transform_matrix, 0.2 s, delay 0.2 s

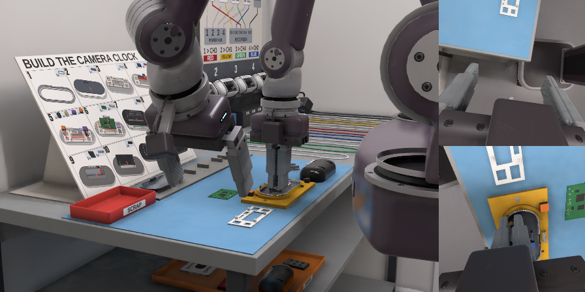R 320 -222 822, 1 0 -100, 99 -11 1, 8. L 336 77 900, -5 -50 -87, -99 11 -1, 94. Base. Camera 71 734 1089, 35 -92 -20, -93 -35 0
right matrix: 0.107 0.994 0.010 0.320 0.994 -0.107 -0.003 -0.222 -0.002 0.010 -1.000 0.822; gripper: 0.008
left matrix: -0.097 -0.994 -0.049 0.336 -0.861 0.109 -0.496 0.077 0.498 -0.006 -0.867 0.900; gripper: 0.094
base: 0.000 0.000 0.000

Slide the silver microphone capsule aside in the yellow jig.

right matrix: 0.106 0.994 0.005 0.309 0.994 -0.106 0.002 -0.191 0.002 0.005 -1.000 0.815; gripper: 0.007
left matrix: -0.098 -0.994 -0.048 0.336 -0.861 0.109 -0.496 0.077 0.499 -0.007 -0.867 0.900
